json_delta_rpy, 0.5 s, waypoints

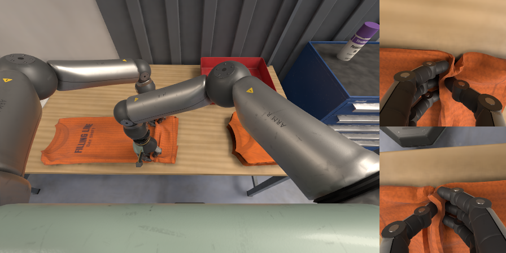R 393 178 821, 0 1 -100, 0 100 1, 6, tips 0 -15 145, 23 2 146, 0 9 146, -23 4 146. L 576 173 821, 0 -1 -100, 0 -100 1, 4, tips 0 11 144, 23 -1 145, 0 -10 146, -23 -3 146. Base. Head 0 57. Camera 124 2 1480, 54 0 -84, 0 -100 0

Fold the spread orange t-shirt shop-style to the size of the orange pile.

{"right": {"position": {"x": -1.4, "y": 0.4, "z": 15.9}, "rotation": {"roll": 1.1, "pitch": 0.1, "yaw": 0.1}, "grip": 0.00, "thumb": {"thumb_x": 0.0, "thumb_y": 17.9, "thumb_z": -8.2}, "index": {"index_x": 0.0, "index_y": -8.4, "index_z": -3.9}, "middle": {"middle_x": 0.0, "middle_y": -9.2, "middle_z": -3.6}, "ring": {"ring_x": 0.0, "ring_y": -8.4, "ring_z": -3.8}}, "left": {"position": {"x": 1.8, "y": 1.7, "z": 15.3}, "rotation": {"roll": 1.2, "pitch": 0.1, "yaw": 0.0}, "grip": 0.00, "thumb": {"thumb_x": 0.0, "thumb_y": -13.7, "thumb_z": -6.3}, "index": {"index_x": 0.0, "index_y": 5.8, "index_z": -2.4}, "middle": {"middle_x": 0.0, "middle_y": 6.9, "middle_z": -2.7}, "ring": {"ring_x": 0.0, "ring_y": 7.5, "ring_z": -3.1}}}
